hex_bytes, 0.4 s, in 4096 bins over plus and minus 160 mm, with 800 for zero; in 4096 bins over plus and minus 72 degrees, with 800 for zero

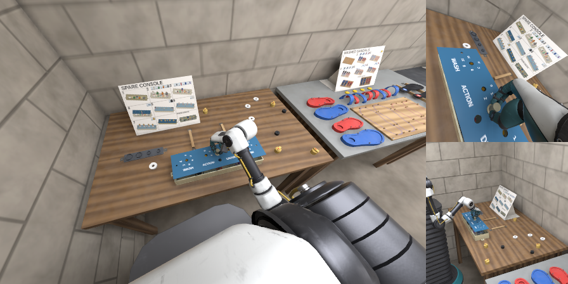R 22 589 398, -3 100 -6, -78 2 63, 12, tips 15 32 124, 24 58 125, 6 60 125, -10 43 56, -22 42 51. Base. Head -25 52. Camera 704, 0 79 61, 100 0 0

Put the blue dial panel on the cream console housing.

8027FF86D800800800FFF800800800800800800800800800800800800800800800800800800800800
